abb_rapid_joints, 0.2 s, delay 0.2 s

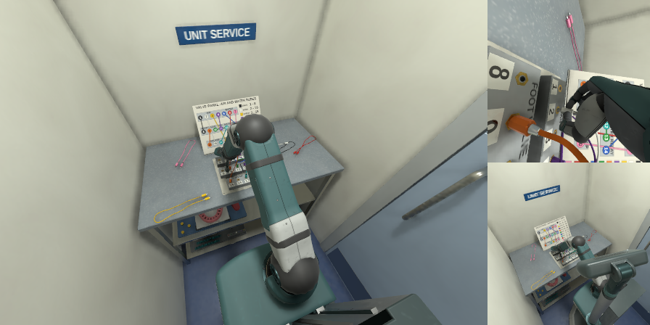R joints -4 44 101 -16 -53, 716 23 48, 42 -46 -79, 73 68 -1, 1, tips 16 34 107, 18 56 110, 6 45 63. Torso joints 639. Base. Head -19 47. Camera 15 147 740, 65 -22 -73, -32 -95 0
MoveAbsJ [-3.6,43.8,101.2,-15.7,-53.0], vmax, fine, tool0;
g_MoveTo 1.2;
Set_thumb [15.8,33.9,106.8];
Set_index [18.4,55.5,109.6];
Set_middle [6.5,44.6,63.1];
Set_torso [638.8];
Set_base [0.0,0.0,0.0];
Set_head [-18.8,47.0];

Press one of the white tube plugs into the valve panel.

MoveAbsJ [-3.7,44.1,102.6,-19.1,-53.9], vmax, fine, tool0;
g_MoveTo 0.1;
Set_thumb [20.8,55.4,93.3];
Set_index [23.9,34.5,93.1];
Set_middle [6.5,44.6,63.3];
